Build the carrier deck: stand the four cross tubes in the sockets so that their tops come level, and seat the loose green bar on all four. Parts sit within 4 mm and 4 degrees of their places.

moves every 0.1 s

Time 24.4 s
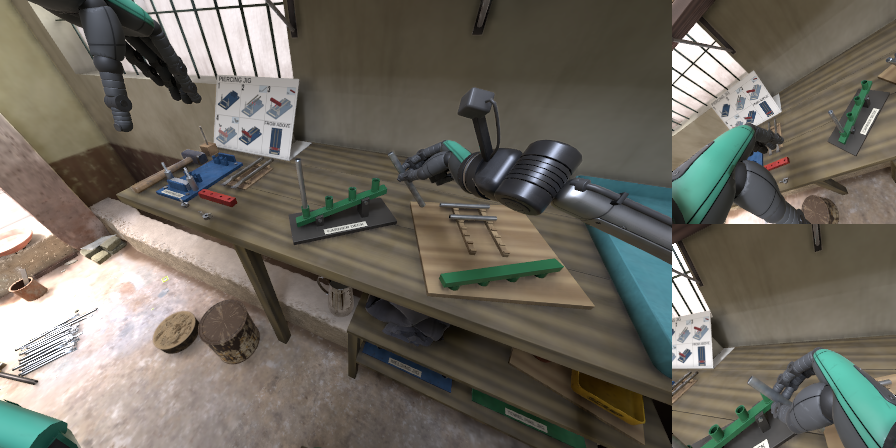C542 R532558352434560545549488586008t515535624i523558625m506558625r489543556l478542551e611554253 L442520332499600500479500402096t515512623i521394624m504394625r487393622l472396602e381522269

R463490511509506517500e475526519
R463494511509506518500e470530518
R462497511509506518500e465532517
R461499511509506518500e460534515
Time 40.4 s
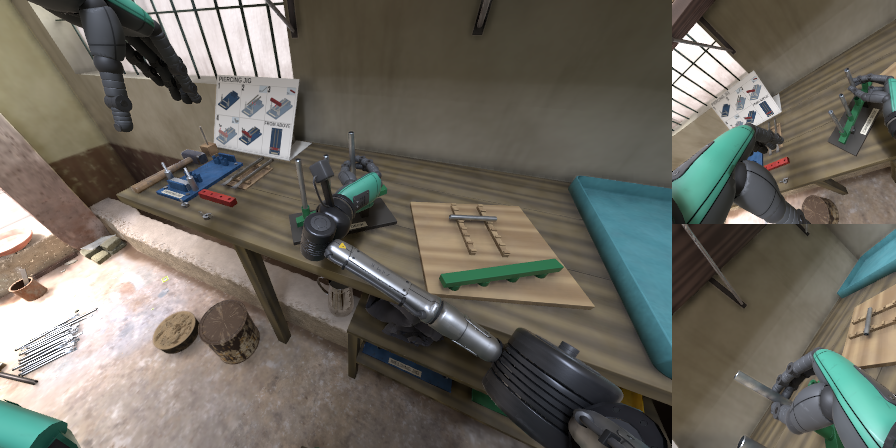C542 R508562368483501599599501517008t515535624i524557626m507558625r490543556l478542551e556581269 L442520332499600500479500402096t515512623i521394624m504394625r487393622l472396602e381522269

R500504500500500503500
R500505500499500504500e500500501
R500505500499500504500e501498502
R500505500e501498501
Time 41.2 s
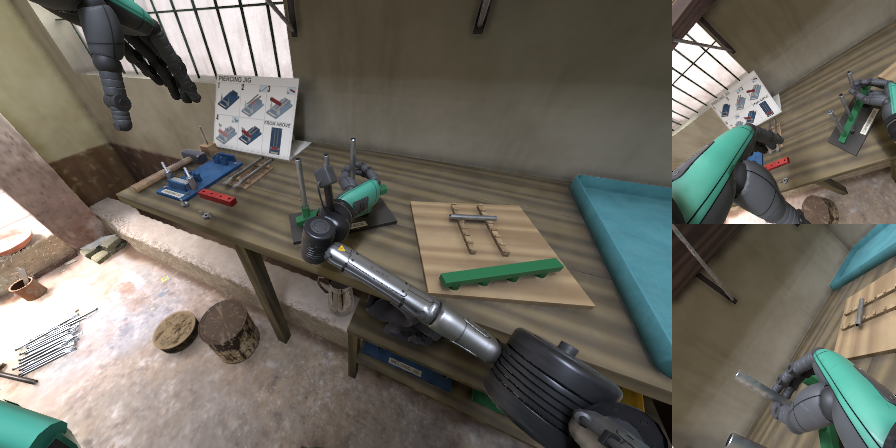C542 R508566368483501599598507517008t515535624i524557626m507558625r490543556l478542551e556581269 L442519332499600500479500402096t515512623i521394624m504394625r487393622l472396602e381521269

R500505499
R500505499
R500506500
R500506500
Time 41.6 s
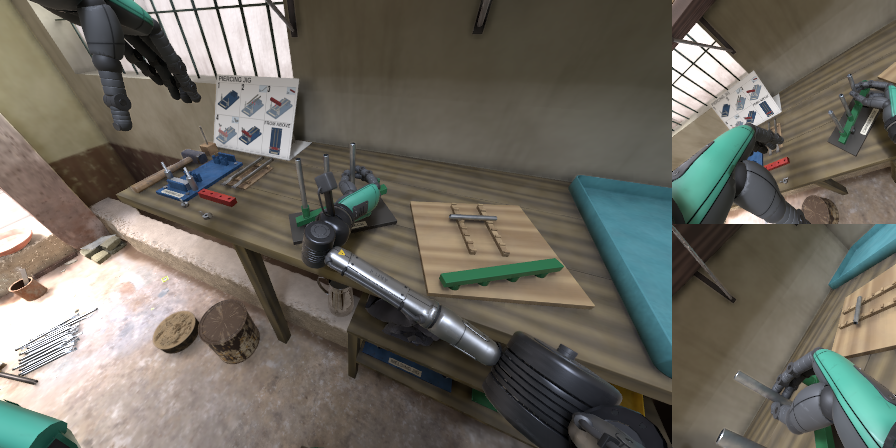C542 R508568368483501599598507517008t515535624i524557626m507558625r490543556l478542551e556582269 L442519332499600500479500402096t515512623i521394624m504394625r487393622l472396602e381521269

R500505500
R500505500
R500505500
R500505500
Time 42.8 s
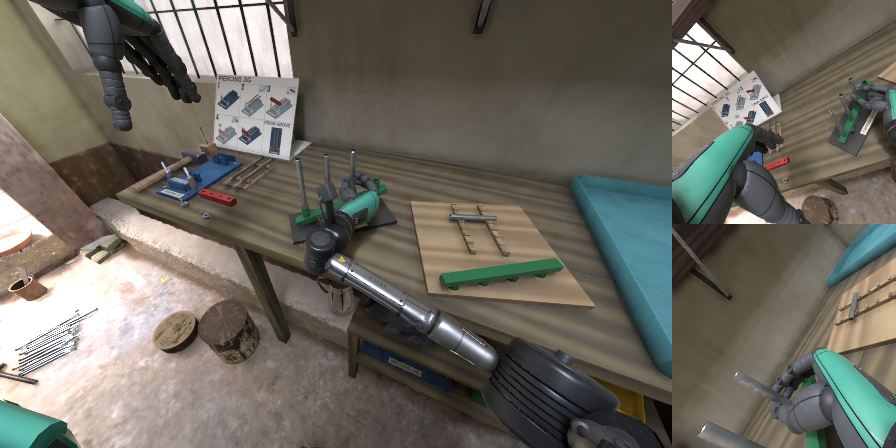C542 R508572368483501599598507517008t516535624i524557626m507558625r490543556l478542551e556583267 L442519332499600500479500402096t515512623i521394624m504394625r487393622l472396602e381521268

hold
hold
Rt501509498i499495499m500497499
Rt500501500i500499500m500499500
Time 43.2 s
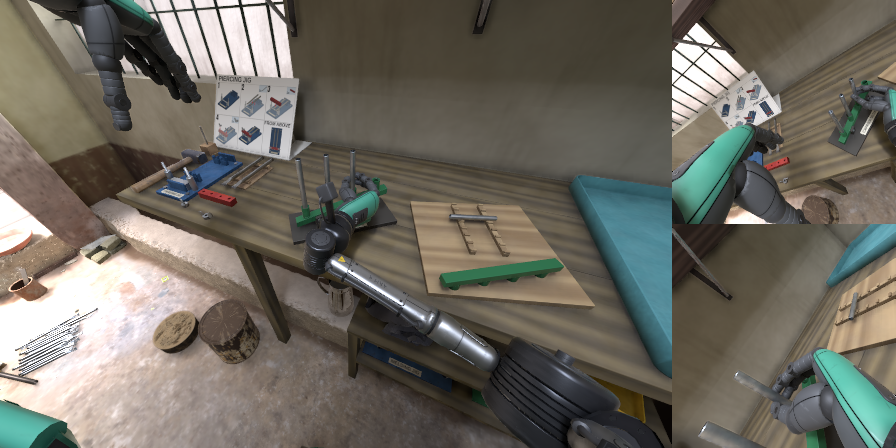C542 R508572368483501599598507517008t516535624i524557626m507558625r490543556l478542551e556583268 L442519332499600500479500402096t515512623i521394624m504394625r487393622l472396602e381521269

Rt500499500i500501500m500501500
Rt500499500i500502500m500502500
Rt500499499i500503499m500502499
Rt500498500i500503500m500503500
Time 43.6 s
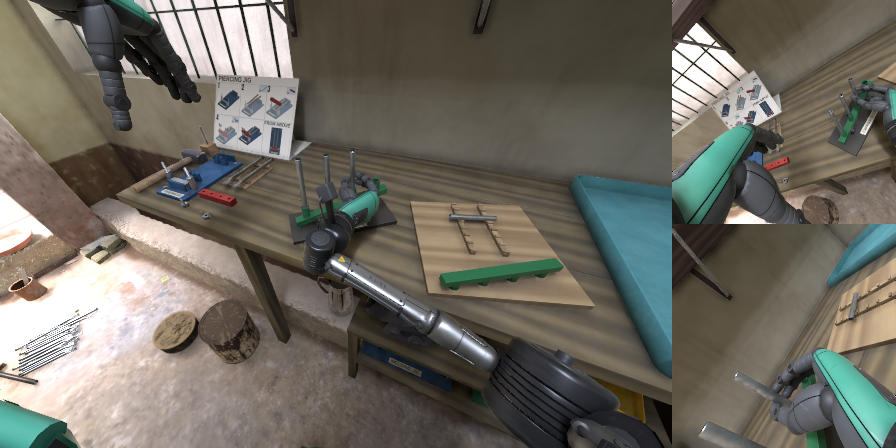C542 R508572368483501599598507517012t515533625i524559626m507560625r490543556l478542551e556583268 L442519332499600500479500402096t515512623i521394624m504394625r487393622l472396602e381521269

Rt500495500i500506500m500505500r500498502l500499501
Rt500496500m500504500r500497504l501498505
Rt500498500r500498506l500499503
Rl501499505
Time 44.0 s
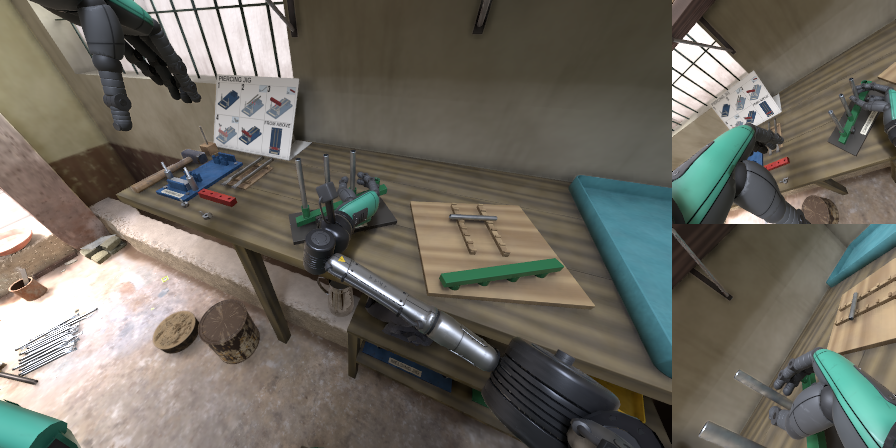C542 R508572368483501599598507517021t515529625i524565626m507565625r490540560l478540555e556583268 L442519332499600500479500402096t515512623i521394624m504394625r487393622l472396602e381521269

Ri499500500l501499504
Rr500500502
Rr500500502l500500502
Rr500500502
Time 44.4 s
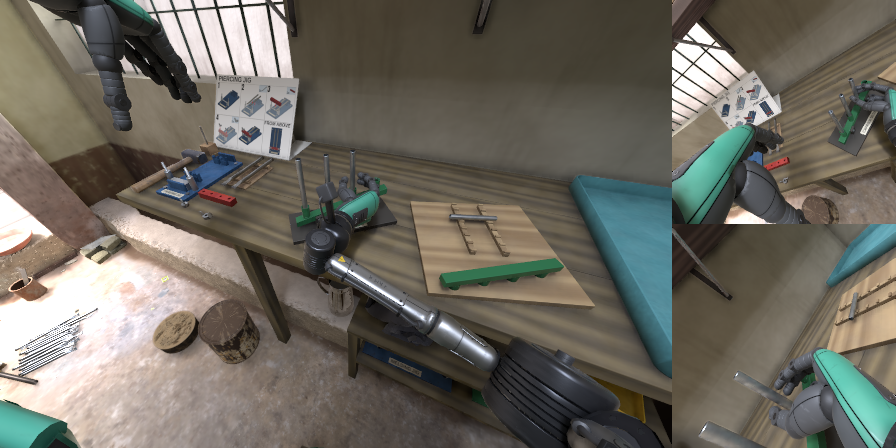C542 R508572368483501599598507517021t515529625i523565626m507565625r490540563l479539559e556583268 L442519332499600500479500402096t515512623i521394624m504394625r487393622l472396602e381521269

Rr500500502l500500501
Rt500499500i500501500m500501501r500500502
R500499498t500498500i500502500m500502501
R501498496m500502500
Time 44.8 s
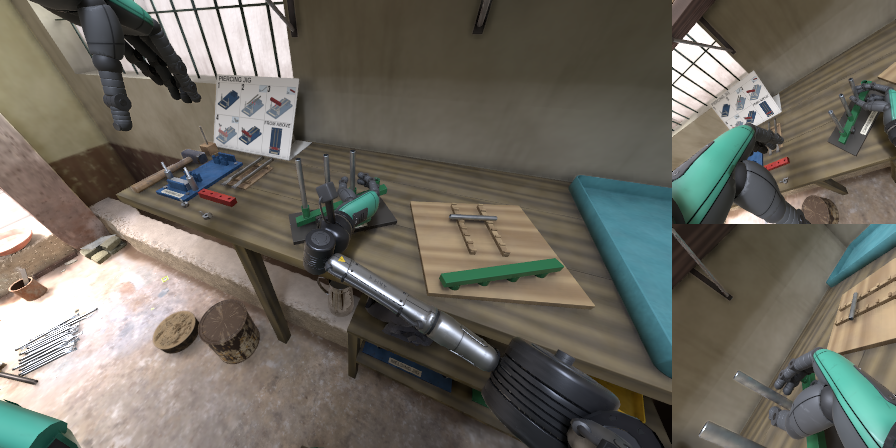C542 R508572368483501599598507517023t515528625i523566626m507566626r490540566l479539559e556583267 L442519332499600500479500402096t515512623i521394624m504394625r487393622l472396602e381521269

R502496491
R503493487499499499500
R503486486497498497500
R503478487495496495500
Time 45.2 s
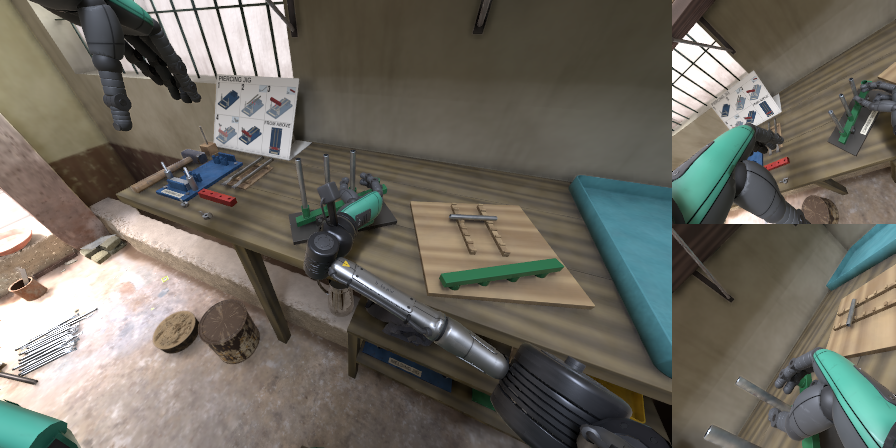C542 R509569363481503598598505518025t515527625i523567626m507567625r490540566l479539559e559585266 L442519332499600500479500402096t515512623i521394624m504394625r487393622l472396602e381521269

R503469490493494492500e516492505
R503463493491493490500e517486509
R503458496490492488500e514482512
R503457497489491487500e512479513
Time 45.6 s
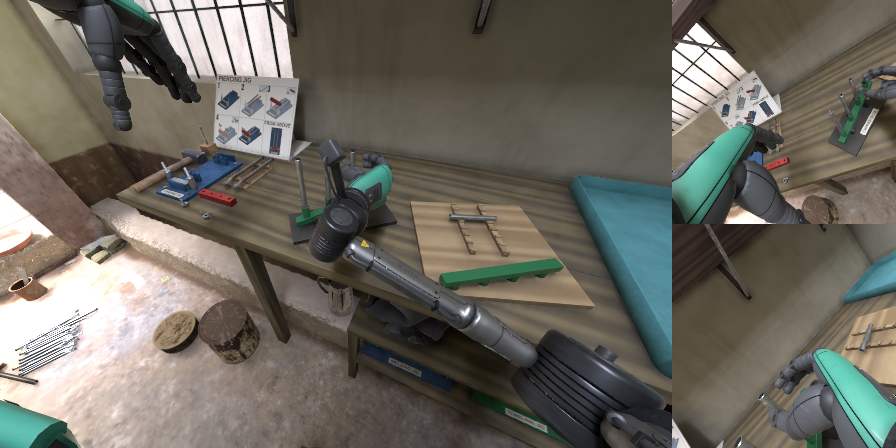C542 R510558360474516595596497526025t515527625i523567626m507567625r490540566l479539559e565580269 L442519332499600500479500402096t515512623i521394624m504394625r487393622l472396602e381521269

R503458498489491487500e511477514
R505461498489491487500e510476513
R512469499488491487500e514479509
R520477500488490487500e520482505
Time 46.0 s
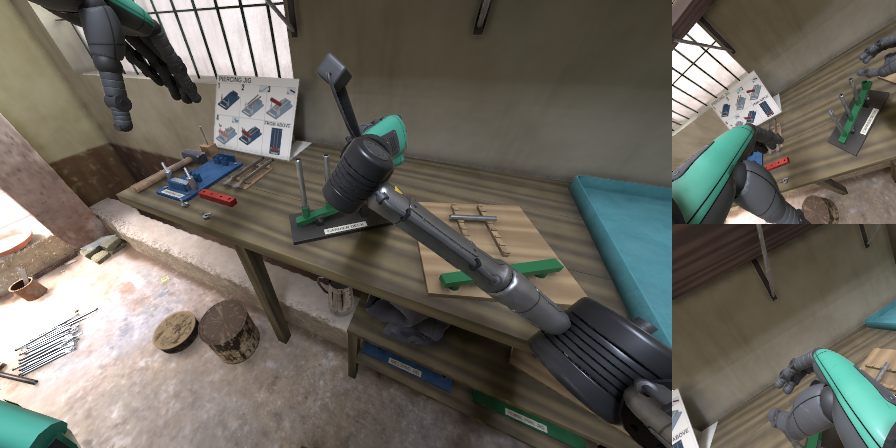C542 R511542359467536587590485541025t515527625i523567626m507567625r490540566l479539559e570571274 L442520332499600500479500402096t515512623i521394624m504394625r487393622l472396602e381521269

R529488501488490487500e527486499
R536496502489491488500e531489494
R540501503489491488500e533490490
R541504502488491487500e532491489
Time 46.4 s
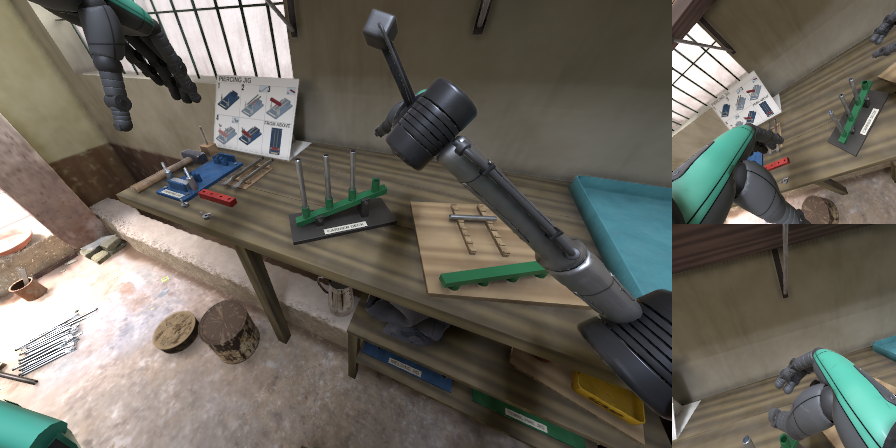C542 R523538359464555575580477555025t515527625i523567626m507567625r490540566l479539559e582566272 L442519332499600500479500402096t515512623i521394624m504394625r487393622l472396602e381522269

R541503503488491487500e530489489
R541504503488491487500e528488489
R540504503489490487500e526487489
R540505503489490487500e523487489
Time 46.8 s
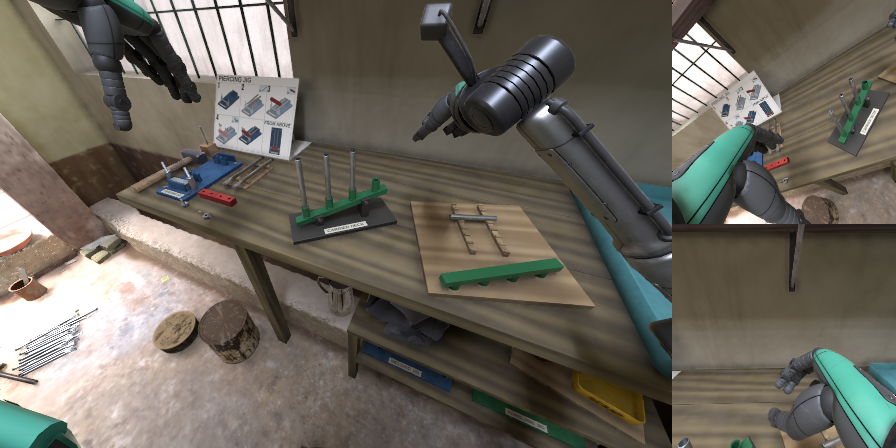C542 R542541359467575557565474571025t515527625i523567626m507567625r490540566l479539559e594561268 L442519332499600500479500402096t515512623i521394624m504394625r487393622l472396602e381522269

R538507503489491487500
R535512502488491487500
R530520502488491487500
R527524502488491487500
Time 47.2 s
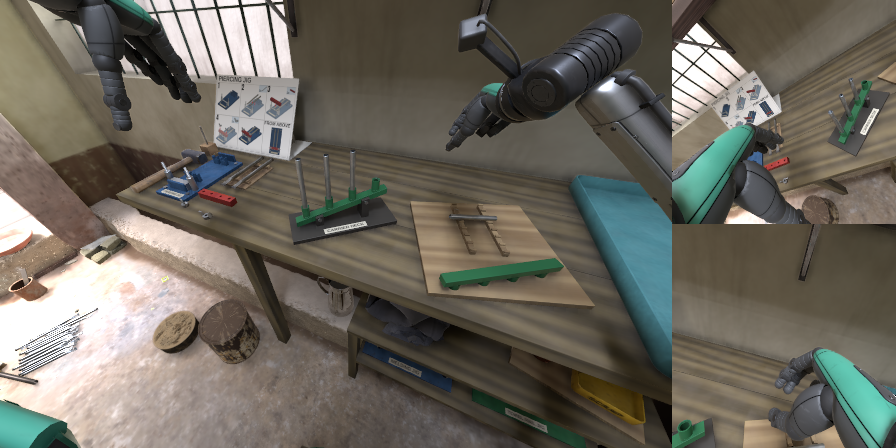C542 R556546360475588540550476583025t515527625i523567626m507567625r490540566l479539559e601557264 L442519332499600500479500402096t515512623i521394624m504394625r487393622l472396602e381521269

R524530501488491487500
R522532501489491487500
R521534501489491487500
R520533501489490487500
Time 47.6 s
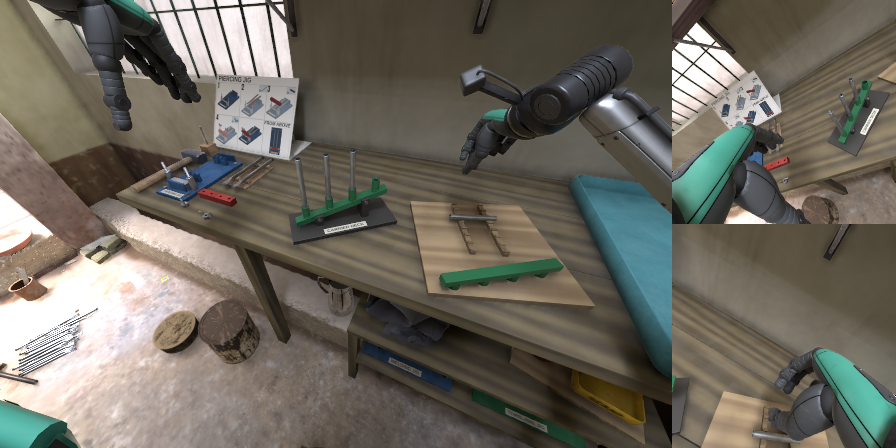C542 R566559360488597522534483592025t515527625i523567626m507567625r490540566l479539559e603556261 L442519332499600500479500402096t515512623i521394624m504394625r487393622l472396602e381521269

R520534501488490487500
R521534501488491487500
R520534500489492488500
R517534500491492490500
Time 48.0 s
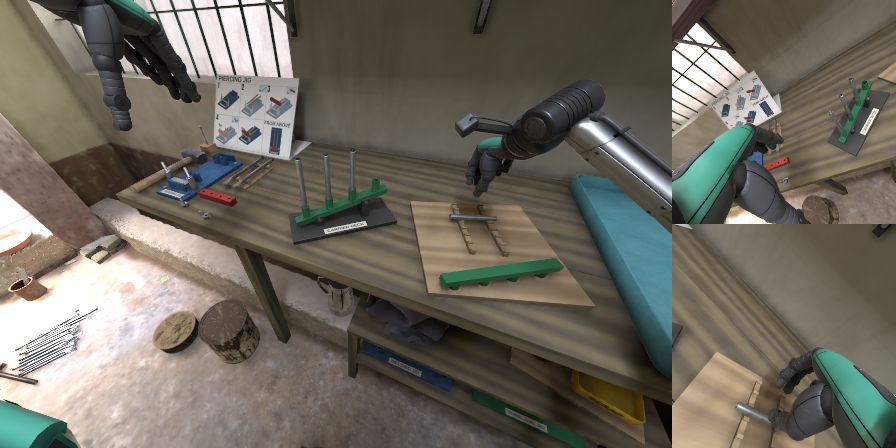C542 R575574360504600505519494598025t515527625i523567626m507567625r490540566l479539559e604556261 L442519332499600500479500402096t515512623i521394624m504394625r487393622l472396602e381521269

R513531500493494492500e501501498
R509527500495496494500
R505519500497498496500
R501514500
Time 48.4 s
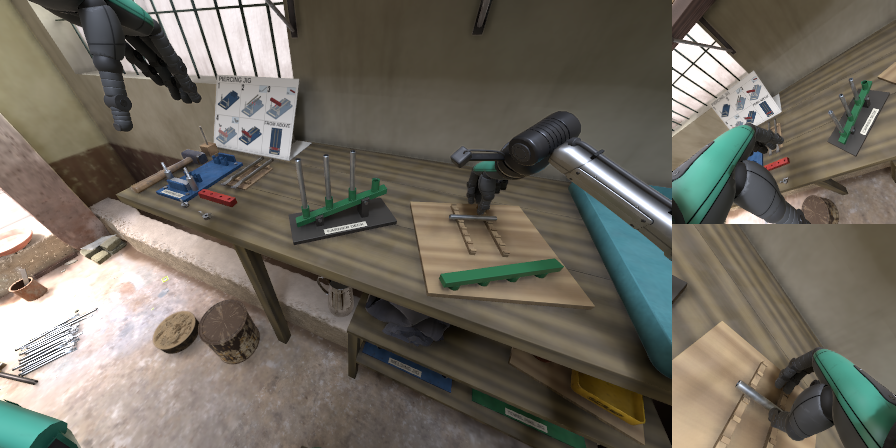C542 R580585359513599498512501599025t515527625i523567626m507567625r490540566l479539559e604558261 L442519332499600500479500402096t515512623i521394624m504394625r487393622l472396602e381522269

R500507500
hold
hold
hold
R500503500
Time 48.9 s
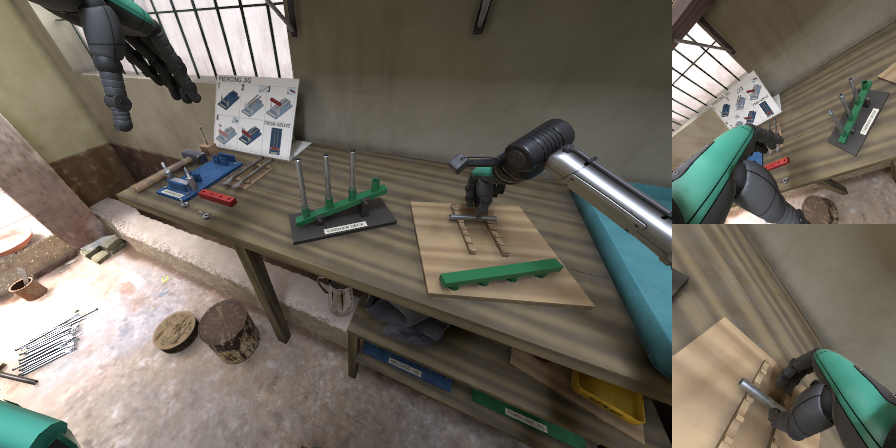C542 R580587359513599498512501599025t515527625i523567626m507567625r490540566l479539559e604558260 L442519332499600500479500402096t515512623i521394624m504394625r487393622l472396602e381522269

R500506500500499500500
R501510500
R501512500
R501511500501500500500
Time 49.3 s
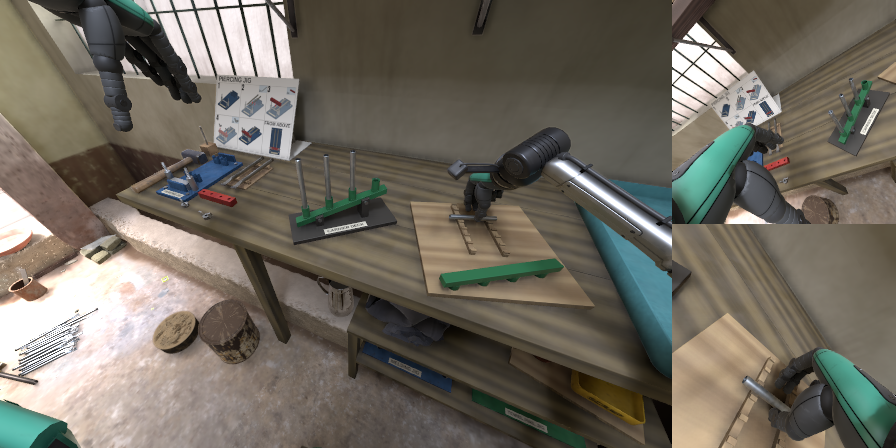C542 R580591360513599498511501599025t515527625i523567626m507567625r490540566l479539559e604560260 L442519332499600500479500402096t515512623i521394624m504394625r487393622l472396602e381522269

R501508499
hold
R500501500
hold
Rt500506500i500494500m499495500
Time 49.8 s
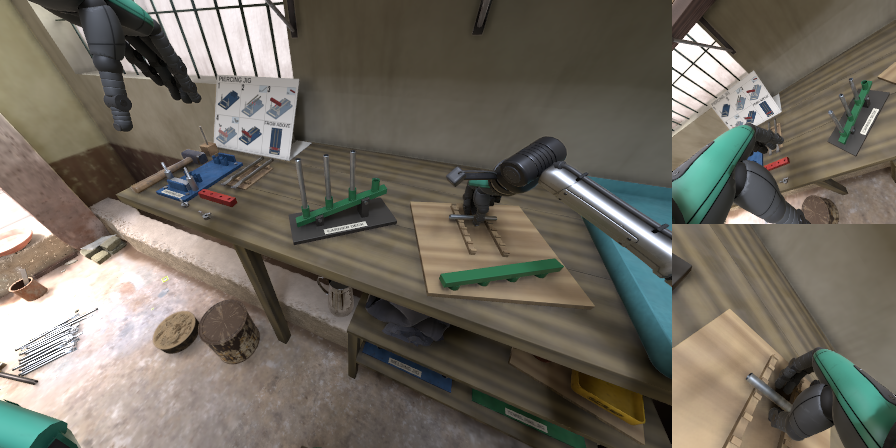C542 R580593360513599499511500599025t515527625i523567626m507567625r490540566l479539559e604561259 L442519332499600500479500402096t515512623i521394624m504394625r487393622l472396602e381522269

hold
Rt500506500i500493500m500495500
Rt500505500i500493500m500495500
Rt500505500i500493500m500495500
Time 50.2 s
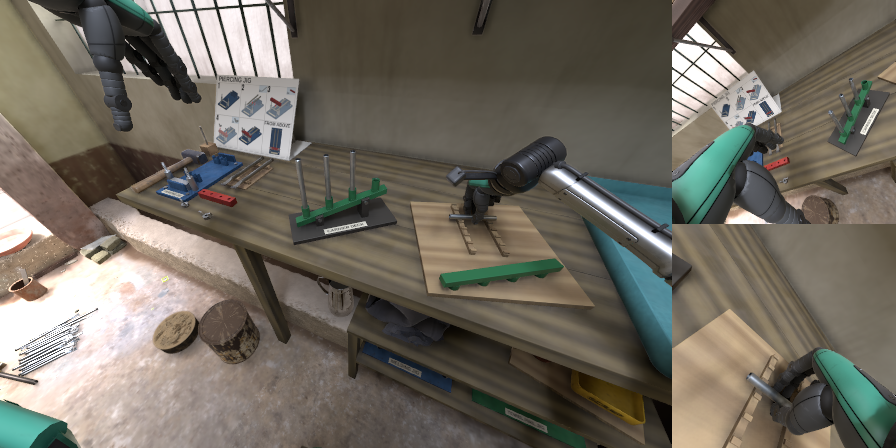C542 R580593360513599499511500599012t515533625i524559626m506561625r490540566l479539559e604561259 L442519332499600500479500402096t515512623i521394624m504394625r487393622l472396602e381522269

Rt500503500m500495500
Rt500500499i500499499m500497500
Rt500508498i499495498m500498499
Rt501515495i499493497m500497497r500500497l500500497
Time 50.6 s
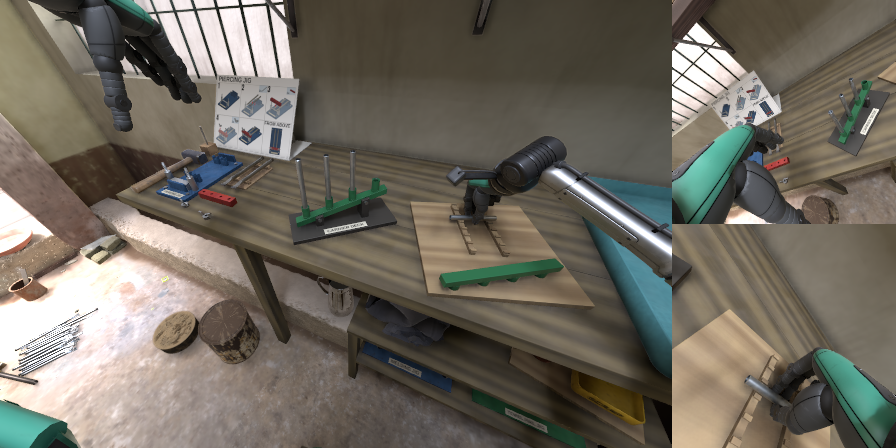C542 R580593360513599499511500599010t515533625i524557626m506558626r490540566l479539559e604561259 L442519332499600500479500402096t515512623i521394624m504394625r487393622l472396602e381522269

Rt502519494i498491497m500495497l501500497
Rt502517494r500500497
Rr500500497l501501498
Ri498490497r500500497l500500498
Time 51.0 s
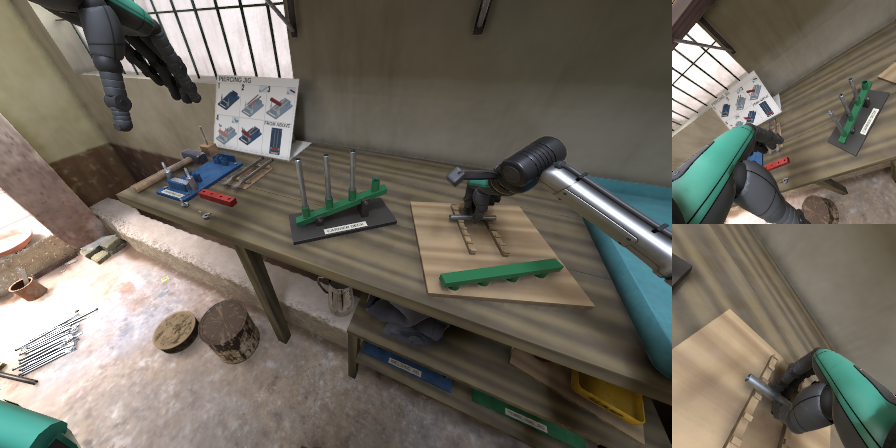C542 R580593360513599499511500599008t515535624i524557626m507558625r490540563l479539557e604561259 L442519332499600500479500402096t515512623i521394624m504394625r487393622l472396602e381522269

Rt502515495m499494497r500500497l500500498
Rr500500497l500500498
R500498500
R500495500i498490496r500501497l500501498
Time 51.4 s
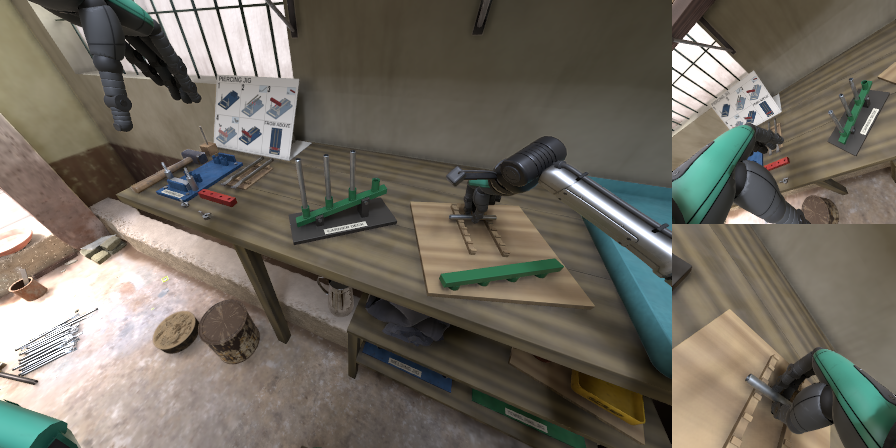C542 R580593360513599499511500599008t515535624i524557626m506558625r490540559l479540554e604561259 L442519332499600500479500402096t515512623i521394624m504394625r487393622l472396602e381522269

R499490500500500501500
R498484500500500503500
R496479501500499505500r499501499l500501499
R493476502500499509500
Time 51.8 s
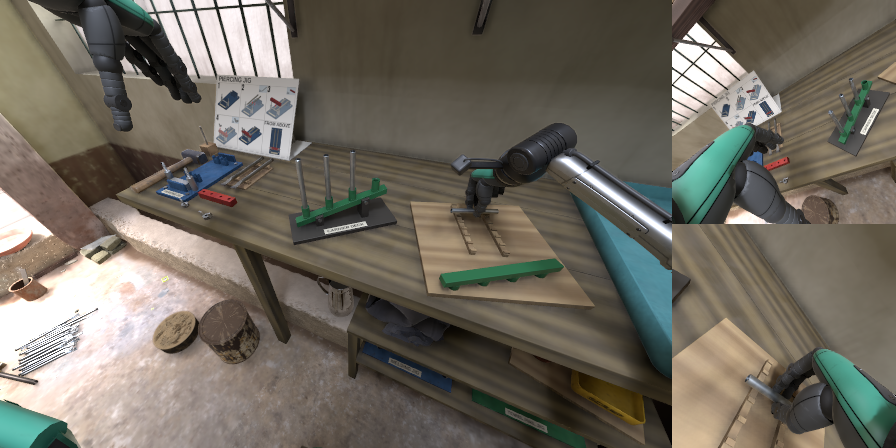C542 R579587360509600499511500599008t515535624i524557626m506558625r490541557l478541552e604559260 L442519332499600500479500402096t515512623i521394624m504394625r487393622l472396602e381522269

R489475503500499513500
R486475503500498517500r500502499
R485476504500498519500
R485477504501498519500
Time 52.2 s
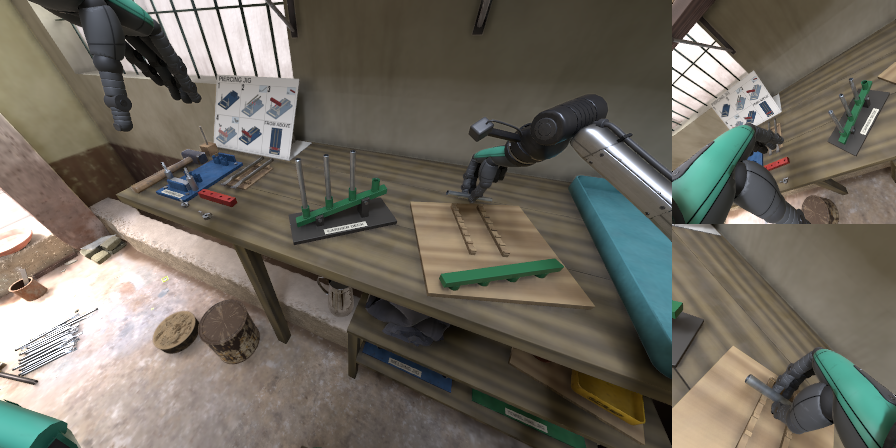C542 R574578361491600499509502600008t515535624i524557626m506558625r490542556l478542551e603558262 L442519332499600500479500402096t515512623i521394624m504394625r487393622l472396602e381522269

R483478505501498519500
R482479505500498520500
R480481505500498520500e495499505
R479483505500499520500
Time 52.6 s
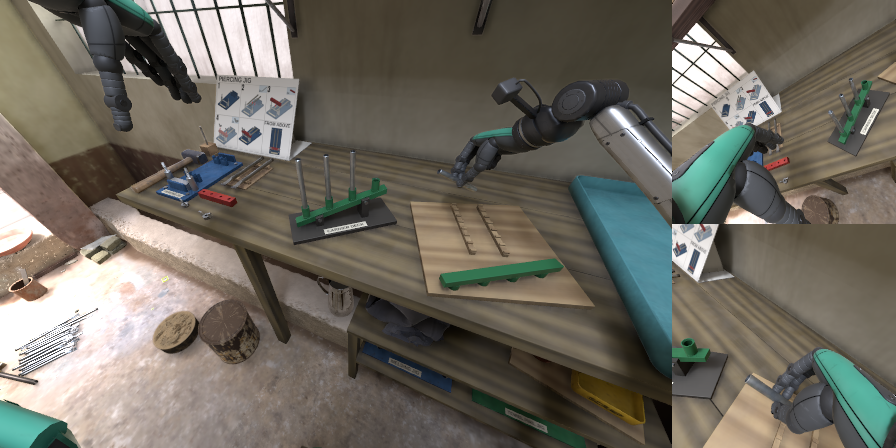C542 R565568363461592499505504600008t515535624i524557626m506558625r490543556l478542551e600557264 L442519332499600500479500402096t515512623i521394624m504394625r487393622l472396602e381522269

R478485506501499520500
R477487506501498520500
R476488506500498519500
R476487506500498519500
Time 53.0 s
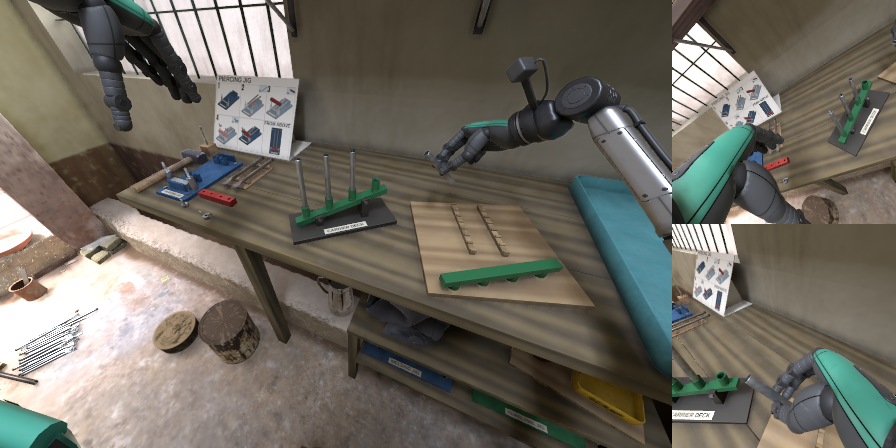C542 R555562366437578498501504600008t515535624i524557626m506558625r490543556l478542551e596560266 L442519332499600500479500402096t515512623i521394624m504394625r487393622l472396602e381522269

R475487506501498520500
R475488506501499520500
R475490506500499520500
R474492506500498519500
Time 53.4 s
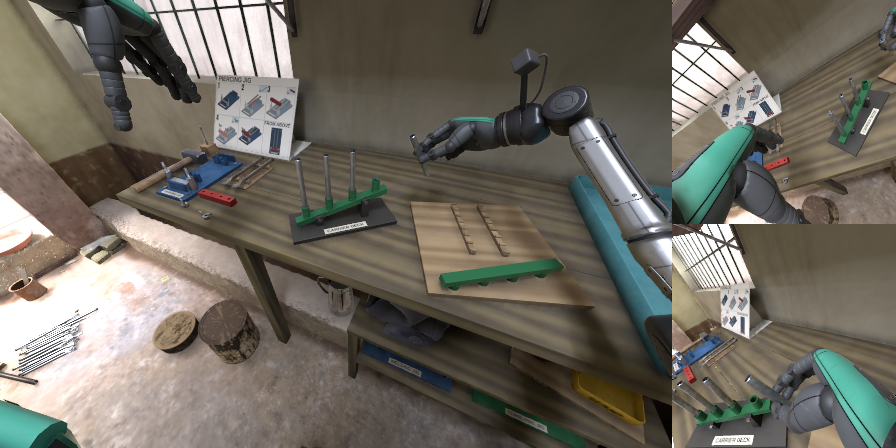C542 R544556368418557497498503600007t515535624i524557626m506558625r490543556l478542551e591563269 L442519332499600500479500402096t515512623i521394624m504394625r487393622l472396602e381521269

R473496506501498519500
R471498507501498520500
R472501507500498520500
R472504506500498518500
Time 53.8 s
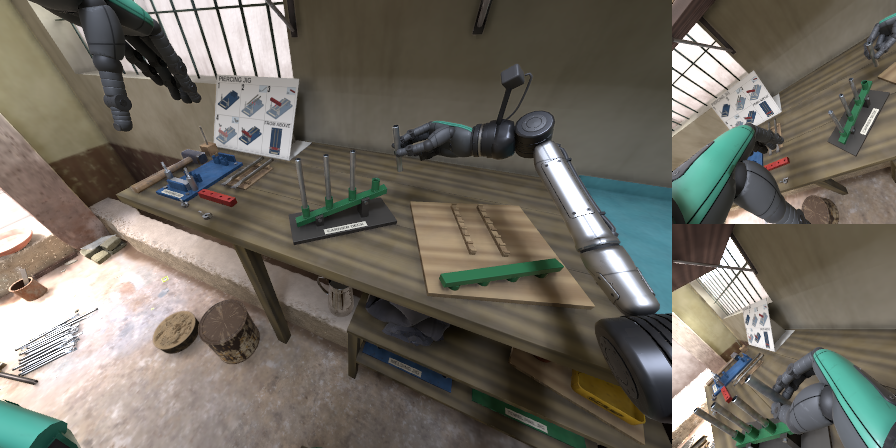C542 R532554371406532494494501600007t515535624i524557626m506558625r490543556l478542551e582569271 L442519332499600500479500402096t515512623i521394624m504394625r487393622l472396602e381521269

R476506505500499516500
R481507504501499513500
R487507503500500508500
R493506501500500504500
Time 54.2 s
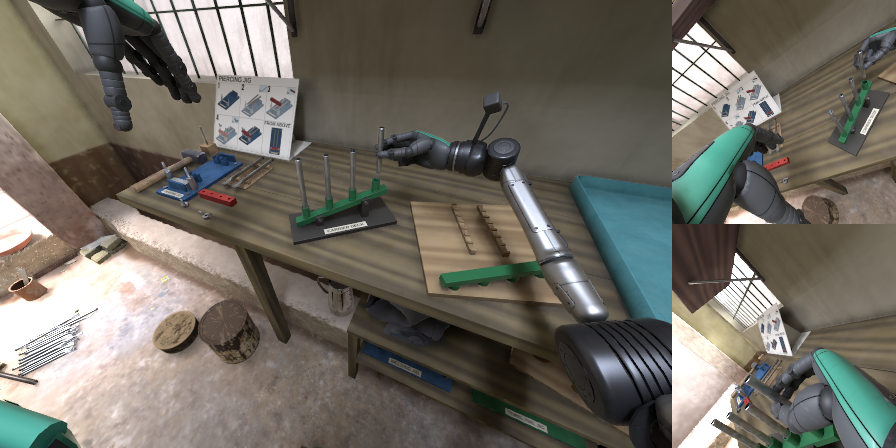C542 R524556373401515493492500600007t515535624i524557626m506558625r490543556l478542551e575573271 L442519332499600500479500402096t515512623i521394624m504394625r487393622l472396602e381521269

R497504500500500502500
hold
hold
hold
R501500500
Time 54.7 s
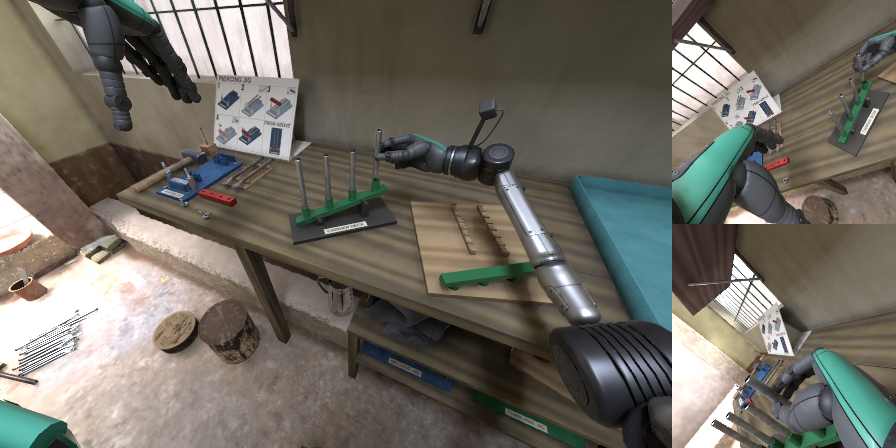C542 R523557373401513493492500600007t515535624i524557626m506558625r490543556l478542551e574574271 L442519332499600500479500402096t515512623i521394624m504394625r487393622l472396602e381521269

R501502500498500500500
R501504499497500500500
R501505499497500499500
R501505499
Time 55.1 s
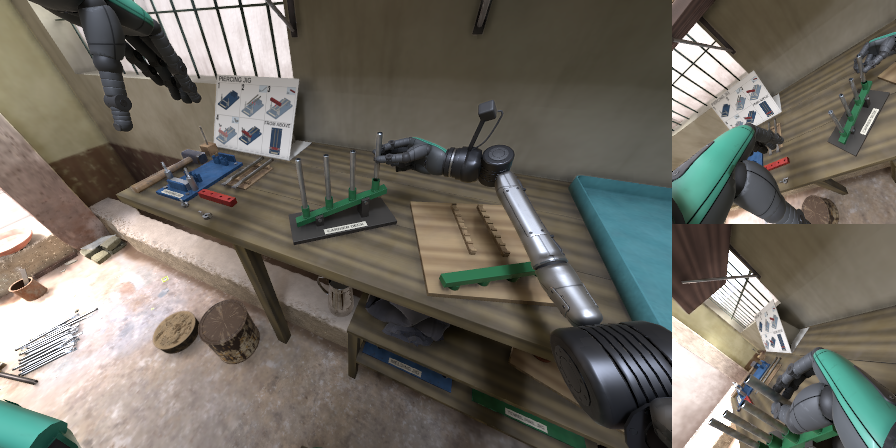C542 R523559373401513492493503600007t515535624i524557626m506558625r490543556l478542551e574574271 L442519332499600500479500402096t515512623i521394624m504394625r487393622l472396602e381522269

R500505500
R500506500
R500505500
R500505500
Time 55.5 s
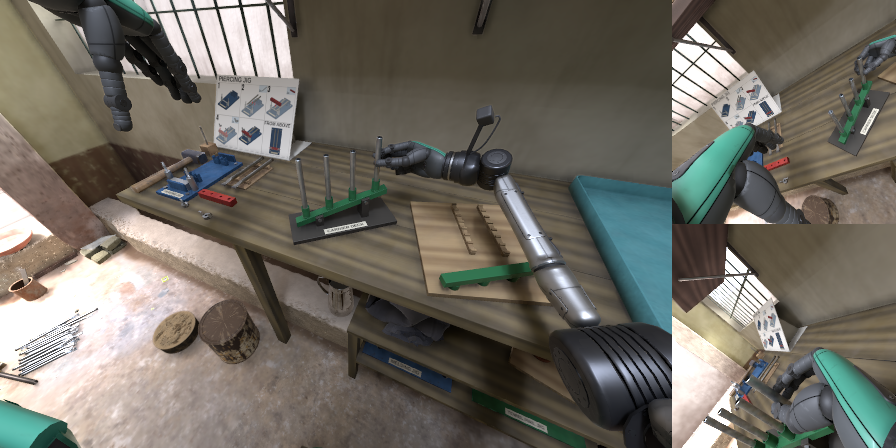C542 R524561373401513492493503600008t515535624i524557626m506558625r490543556l478542551e574575270 L442519332499600500479500402096t515512623i521394624m504394625r487393622l472396602e381522269

R500505499
R500505499
R500505500
R500505500
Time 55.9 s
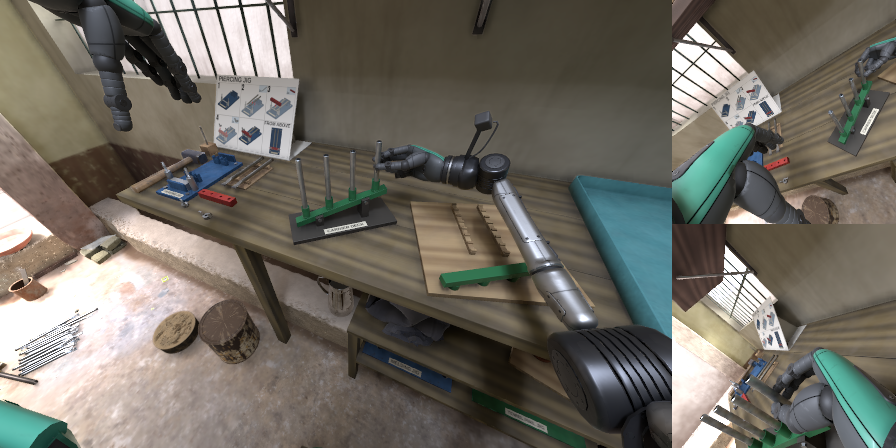C542 R523564373401513492493503600008t515535624i524557626m506558625r490543556l478542551e574575270 L442519332499600500479500402096t515512623i521394624m504394625r487393622l472396602e381522269

R500505500
R500505500
R500505500
R500505499
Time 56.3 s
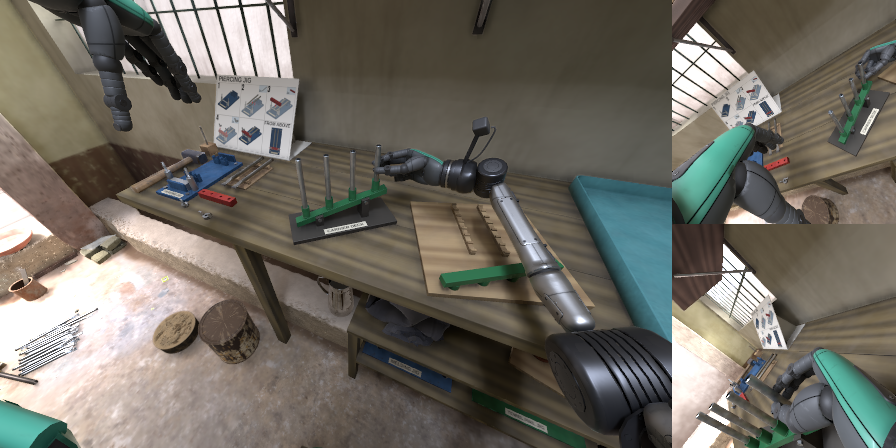C542 R523566373401513492493503600007t515535624i524557626m506558625r490543556l478542551e573576270 L442519332499600500479500402096t515512623i521394624m504394625r487393622l472396602e381521269

R500505499
R500504500
R500505500
R500505500
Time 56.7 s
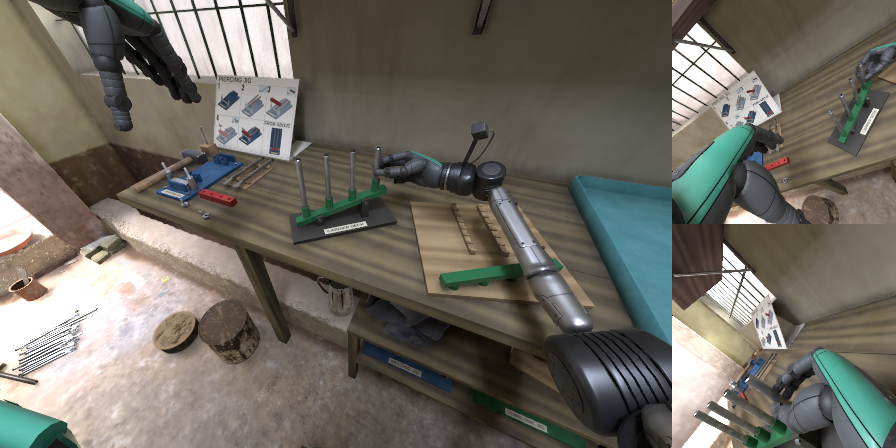C542 R523567373401513492493503600008t516535624i524557626m506558625r490543556l478542551e573576270 L442519332499600500479500402096t515512623i521394624m504394625r487393622l472396602e381522269

R500500500
R500499500
hold
hold
hold
